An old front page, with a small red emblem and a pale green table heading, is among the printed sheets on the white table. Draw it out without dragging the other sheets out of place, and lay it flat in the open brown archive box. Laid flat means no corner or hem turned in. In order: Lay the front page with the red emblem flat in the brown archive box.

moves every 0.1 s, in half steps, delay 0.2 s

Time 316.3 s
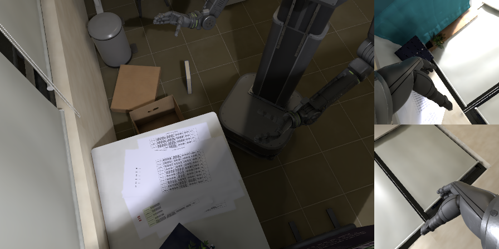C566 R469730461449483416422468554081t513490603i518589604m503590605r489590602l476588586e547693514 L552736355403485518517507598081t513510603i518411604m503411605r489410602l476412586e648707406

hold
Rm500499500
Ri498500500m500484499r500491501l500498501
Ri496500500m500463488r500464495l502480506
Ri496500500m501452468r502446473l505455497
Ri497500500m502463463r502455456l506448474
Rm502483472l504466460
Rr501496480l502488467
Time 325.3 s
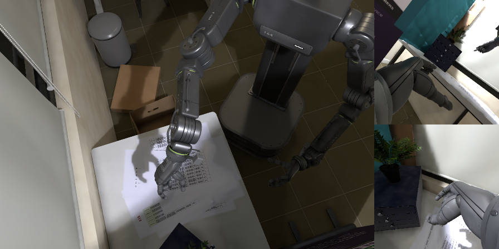C566 R481718294523583449409500458028t512512605i513567606m505536562r492534556l482533550e500694402 L570792329401501510510524597081t513510603i518411604m503411605r489410602l476412586e656759394

hold
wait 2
R501502502 L500502502
R501508504e502508499 L500508502e498510500
R501518504e502518499 L501518502e498520500
R499532504e502532499 L502530500e500532500
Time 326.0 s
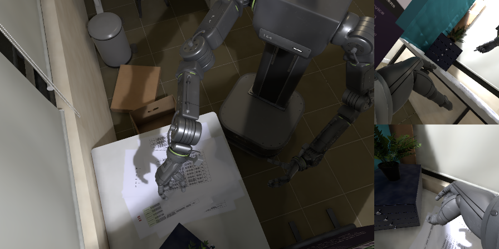C566 R481720294523583449409500458028t512512605i513567606m505536562r492534556l482533550e500697401 L570794329401500510510524597081t513510603i518411604m503411605r489410602l476412586e657763394

R499542504e505542497 L500542500e499544498
R500554502e505552497 L500554502e497552497
R501564502e502560499 L500564502e493558496
R501568504e502564499 L500568502e492560498
R501562504e502562499 L500564502e494560499
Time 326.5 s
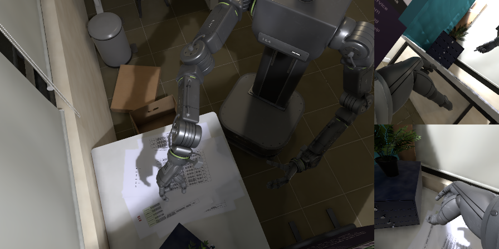C566 R481726294523583449409500458028t512512605i513567606m505536562r492534556l482533550e500704401 L570801329401500510510524597081t513510603i518411604m503411605r489410602l476412586e656770394

R499560504e502560499 L500562502e496558499
R499554504e502556499 L500556502e500556500
R501556504e502556499 L500554502e500556500
R501556504e502556499 L500554502e500556500
R501556502e504558499 L502556500e498556500
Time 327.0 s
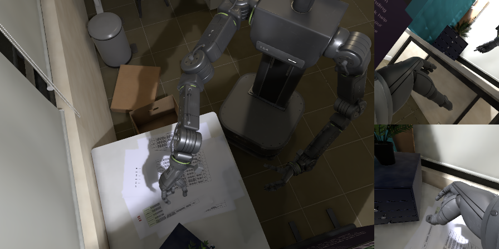C566 R481740294523583449409500458028t512512605i513567606m505536562r492534556l482533550e500716402 L570814329401500510510524597081t513510603i518411604m503411605r489410602l476412586e655782394

R500554502e505556497 L502556500e498556500
R500554502e505556497 L500556502e499556498
R499554504e502554499 L500554502e500556498
R501554504e502556499 L500554502e500556498
R501554504e502556499 L500554500e500556500
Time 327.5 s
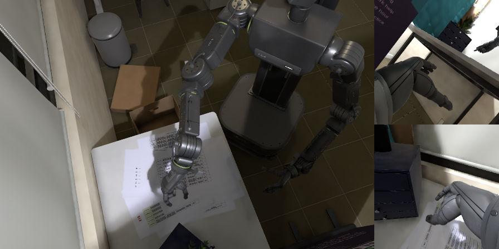C566 R481751294523583449409500458028t512512605i513567606m505536562r492534556l482533550e500728401 L570825329401500510510524597081t513510603i518411604m503411605r489410602l476412586e655793394

R501554504e502556499 L500556502e498556500
R500554502e502554499 L500554502e498556500
R500554502e502554499 L500552502e500556500
R500556502e502556499 L500556502e498556500
R501554502e502556499 L500556500e500556500
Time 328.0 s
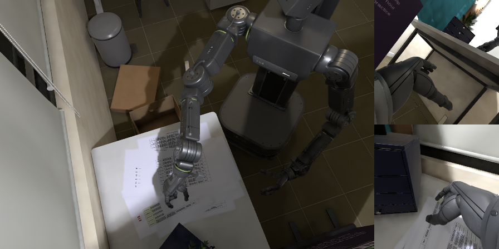C566 R481762294523583449409500458028t512512605i513567606m505536562r492534556l482533550e500739402 L570837329401501510510524597081t513510603i518411604m503411605r489410602l476412586e655804394

R501556504e502558499 L500556500e498558500
R501556504e502558499 L500556500e500558500
R499552504e502556499 L500552502e504556501
R500544502e505550497 L500544502e508554502
R500530502e505538497 L501532502e508542502
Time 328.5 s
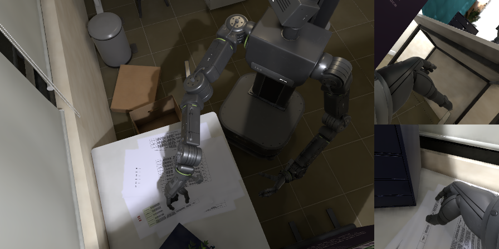C566 R481774294523583449409500458028t512512605i513567606m505536562r492534556l482533550e500751402 L570848329401500510510524597081t513510603i518411604m503411605r489410602l476412586e655816394

R501518502 Le504526501
hold
hold
hold
hold
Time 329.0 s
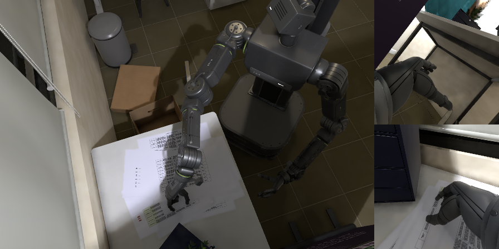C566 R481780294523583449409500458028t512512605i513567606m505536562r492534556l482533550e500758401 L570854329401501510510524597081t513510603i518411604m503411605r489410602l476412586e657824394

hold
R501512496
R500522490
R501532486
R501534486 L500500500
R502524490
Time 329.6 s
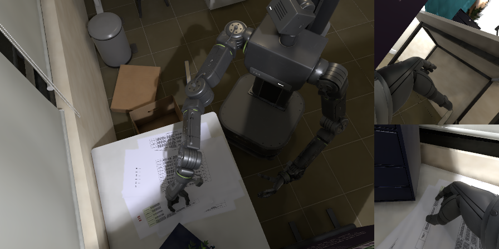C566 R481782293523583449409500458028t512512605i513567606m505536562r492534556l482533550e502758401 L570855329401500510510524597081t513510603i518411604m503411605r489410602l476412586e657824394

hold
R500504500 L500500502
hold
hold
hold
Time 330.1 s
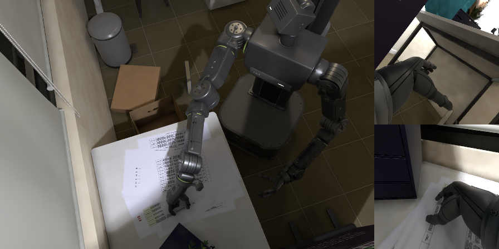C566 R481786291523583449409500458028t512512605i513567606m505536562r492534556l482533550e507758398 L570855329401500510510524597081t513510603i518411604m503411605r489410602l476412586e656824394

hold
R501500502
R501504502499500498500
R501508502
R501512502
R501514504e500500498
R501514504e500498500 Le500500498
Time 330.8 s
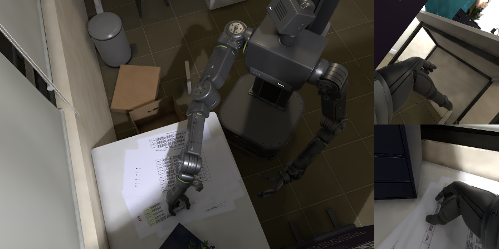C566 R481787291524583449409500458028t512512605i513567606m505536562r492534556l482533550e507758398 L570855329401500510510524597081t513510603i518411604m503411605r489410602l476412586e656824394

R501514504
R499514504
R501498504
R500498502
R500498502
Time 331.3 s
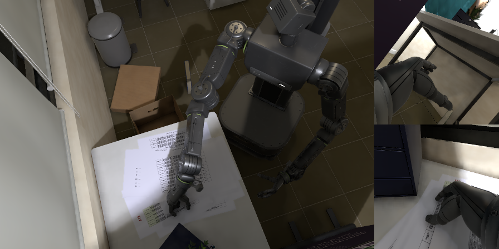C566 R481790291524582449409500458028t513512605i513567606m505536562r492534556l482533550e507758398 L570855329401500510510524597081t513510603i518411604m503411605r489410602l476412586e656824394

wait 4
R499500504
R499502504
hold
R501504504t499503500i500498500
Rt500507499i500494499l500500499
Rt500514498i501487498m500500498r500500498l500500498
Rt501520496i502481496m500500497
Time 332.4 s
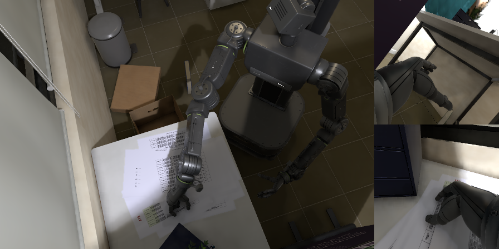C566 R481790291524582449409500458028t513511605i513567606m505536562r492534556l482533550e507758398 L570855329401500510510524597081t513510603i518411604m503411605r489410602l476412586e657824394

R500504502t500517496i501484496r500500497l501500498
Rt500510498i501491498m500500497l501500498
Rt498488503i498511503m500500502r500500502l500500502
R501500504t497482504i498514504m500500502r500500502l500500501
R501498504t497480504
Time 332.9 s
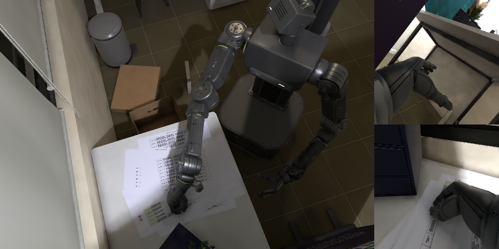C566 R481790291524582449409500458000t514530601i514548602m505536560r492534553l482533548e507758398 L570855329401500510510524597081t513510603i518411604m503411605r489410602l476412586e656824394

Rt497484501i499509501m500500502r500500501l500500501
R500504502t497488500i499507500
R500504502i499506501
Rt497495500i499505501
Rt496495500i499507501
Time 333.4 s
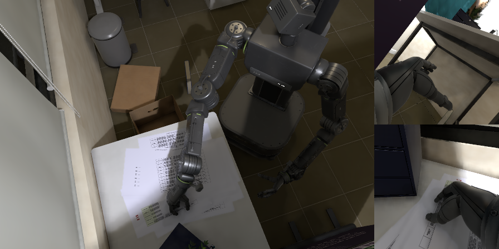C566 R481790291524582449409500458023t514513605i513560605m505536562r492533555l482533550e507758398 L570855329401500510510524597081t513510603i518411604m503411605r489410602l476412586e656824394

R500504502500502502500t497498500i499507500
R501504502499504506500t497497500i499509500
R501504502501504506500t497496499i499510499
Rt497495499i500507499
R501504502499502504500t497493499i501503500
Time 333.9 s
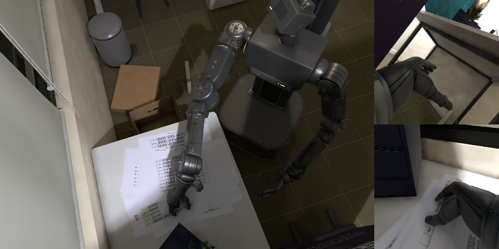C566 R481790291523582448409499458030t513509605i512567606m505536563r492534555l482533550e506758398 L570855329401500510510524597081t513510603i518411604m503411605r489410602l476412586e656824394

Rt496493499i501499500
hold
hold
Rt495495500
Rt495496500
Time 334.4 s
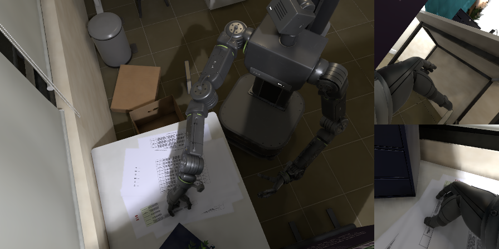C566 R481790291521583448408497460036t514506604i513572605m505536563r492534555l482533550e506759398 L570855329401500510510524597081t513510603i518411604m503411605r489410602l476412586e656824394

Rt494497500
hold
R502504500500498500500t494498500
R502504500503496497500
R502506500503494495500t494499500
hold
Rt494499499
Rt493499499
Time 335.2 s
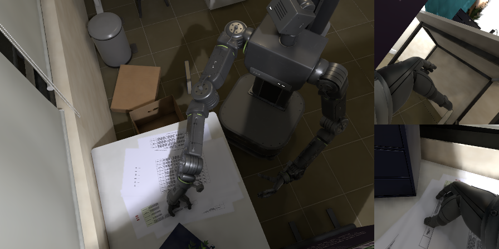C566 R481790291523583449409500458036t513506605i513572605m505536563r492534555l482533550e507758398 L570855329401500510510524597081t513510603i518411604m503411605r489410602l476412586e656824394

hold
Ri500499501
hold
Rt494500500
hold
R500504502502498500500t497502500
R500506502502498499500t500507500i500494500m500500499r500500499l500500499
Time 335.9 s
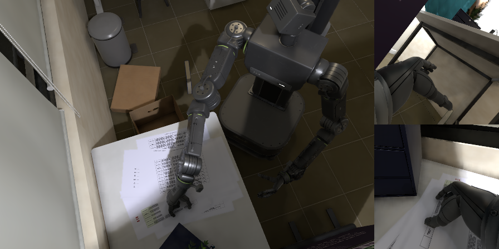C566 R481790291524583449409500458035t512506604i513571606m505536563r492534555l482533550e508758397 L570855329401500510510524597081t513510603i518411604m503411605r489410602l476412586e656824394

Rt501514499i501488499m500500497r500500498l500500498
R500506502500498498500t501519498i501482498r500500497l501500498
R501506502t501518497i501481497m500500497l501500498
Rt500514497i500485497m500500497r500500498l501501498
Rt500507499i500493499r500500498l500500499
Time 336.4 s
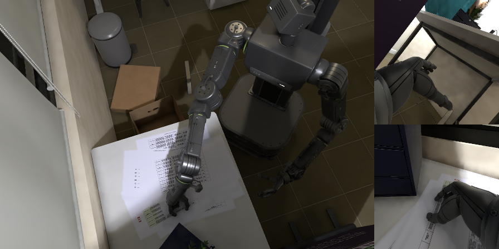C566 R481790291525583450410501457021t514516604i514564605m505536560r492534554l482533548e510757397 L570855329401500510510524597081t513510603i518411604m503411605r489410602l476412586e656824394

Rt499499501i499501501m500499500r500500499
R501502504t499490502i499509502m500500502r500500502l500500501
Rt498486502i498513502r500500502l500500503
Rt498486502i498514502m500500502
Rt498488501i498513501m500500503r500500502l500499502
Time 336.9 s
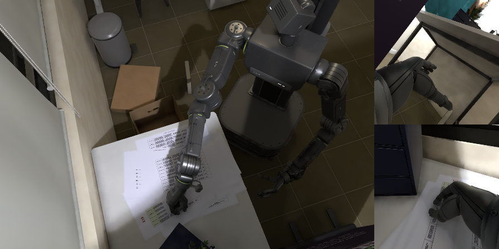C566 R481790291525583450410501456007t514525603i514553604m505536559r492533553l482533547e509757397 L570855329401500510510524597081t513510603i518411604m503411605r489410602l476412586e656824394

Rt498491501i498512501l500500501
Rt498493500i498511501
Ri498510501
Rt498497500i498510501
Rt499504500i499502500
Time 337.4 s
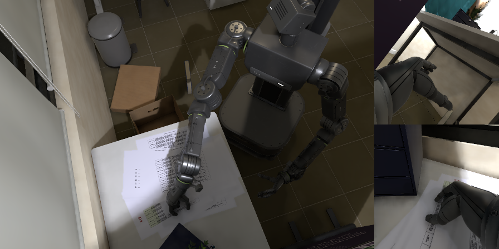C566 R481790291525583450410501456026t513511605i513563605m505536562r492533555l482533550e509757397 L570855329401500510510524597081t513510603i518411604m503411605r489410602l476412586e656824394

Rt500508500i500496500
Rt501515498i501488498m500500498r500501498l500500498
Rt501521496i502482496m500500497r500500497l501500498
R501506502t500518496i501481495
Rt500513497i501486496m500500497r500500498l501500498
Rt499509498i500492498m500500497r500500498
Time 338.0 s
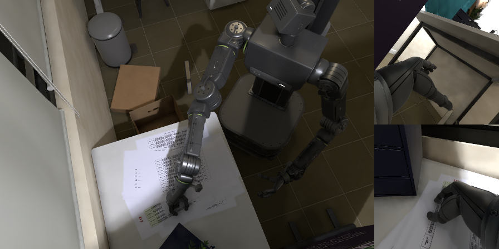C566 R481790291525583450410501456011t514522603i514556604m505536561r492534553l482533549e509757397 L570855329401500510510524597081t513510603i518411604m503411605r489410602l476412586e656824394

R501502504t499506499r500500498l500500498
Rt499502500i500499501m500500497r500500498l500500498
Rt499505499i501496499r500500498
Rt499507498i501493498m500500497r500500498l500500498
R500504502t499508498i501492498r500501498
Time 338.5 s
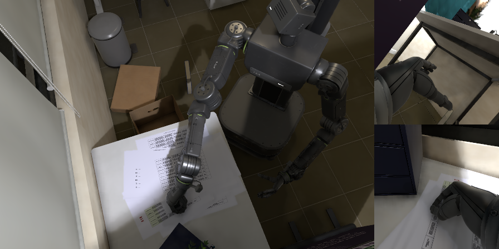C566 R481791291525583450410502456000t515534601i514544602m506536556r492533550l482533546e509757397 L570855329401500510510524597081t513510603i518411604m503411605r489410602l476412586e657824394

R500506502i501492497m500501498l500501498
Rt499509497i501492497
Ri501492497r499501499
Ri502491497l500501499
Rt499510496i502491496m500501500
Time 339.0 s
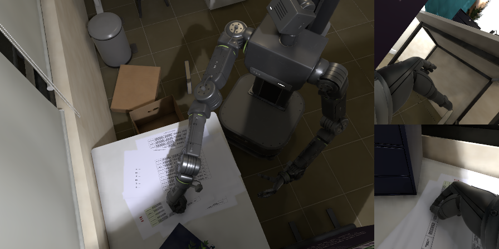C566 R481790291526583450410502456000t515534602i515542602m506537553r492534548l482534544e509757397 L570855329401500510510524597081t513510603i518411604m503411605r489410602l476412586e656824394

Ri502491496r500501499
Rt499511496i501490495
hold
Rr500501500
hold
R500500502
hold
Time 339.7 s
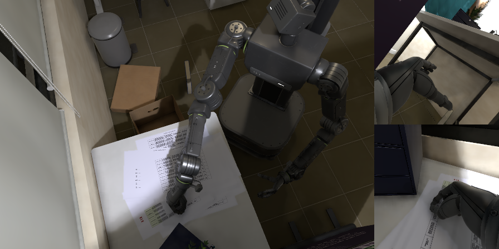C566 R481790291526583450410502456000t516535602i518542603m506538553r492536547l482535542e509757397 L570855329401500510510524597081t513510603i518411604m503411605r489410602l476412586e656824394

hold
Rt499511496
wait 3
Rt497497502i495505502m500498510r500497509l501498508
Rt497499502i495503502
Rt497500502i496501502
Rt498502501i499498501l500500502
Rt498503501i500496500
R500500502t499505500i501495499
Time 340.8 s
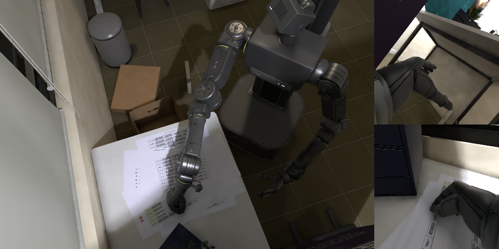C566 R481790291526583450410501456000t514534604i514545605m506536562r492533555l482533550e509757397 L570855329401500510510524597081t513510603i518411604m503411605r489410602l476412586e656824394

R500492502t498506499i501494498
R507486504501498502500t498496499i500504500
R517488506505494505500t498488498i499510500
R521490509507492506500t499498498i499502500
Rt500496499i499505499
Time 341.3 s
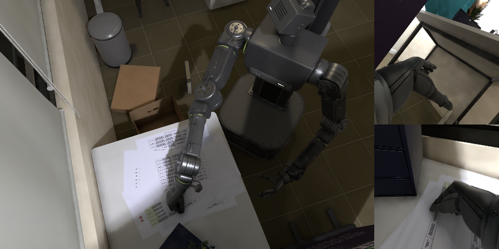C566 R481789291526583451410502456000t513534606i514543605m506536563r492533556l482533550e509756397 L570855329401500510510524597081t513510603i518411604m503411605r489410602l476412586e656824394

R507498506503496503500t500494500i499508499
Rt500487500i499515499
Rt500483500i499518500
Rt500481500i500519500
Rt500481500i500518500
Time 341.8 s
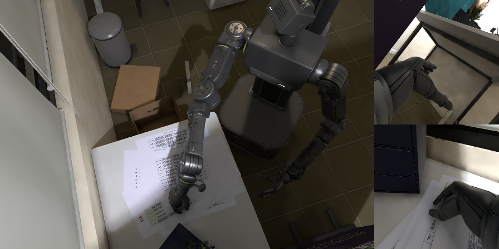C566 R484788291525586455412501453009t513524604i513555605m506536563r492533556l482533550e508756397 L570855329401500510510524597081t513510603i518411604m503411605r489410602l476412586e657824394

Rt500482500i500517500
Rt500487500i500512500
hold
hold
hold
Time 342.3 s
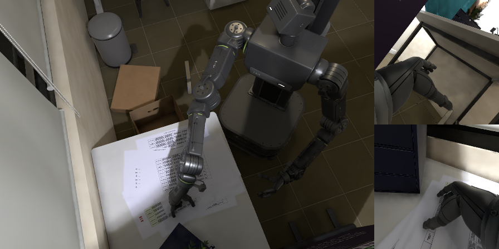C566 R484788291525586455412500453050t512497605i512583605m506536563r492533556l482533550e508756397 L570855329401500510510524597081t513510603i518411604m503411605r489410602l476412586e657824394

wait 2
R501502504
R501506502500500498500
R501510502
R501508502
R501506504
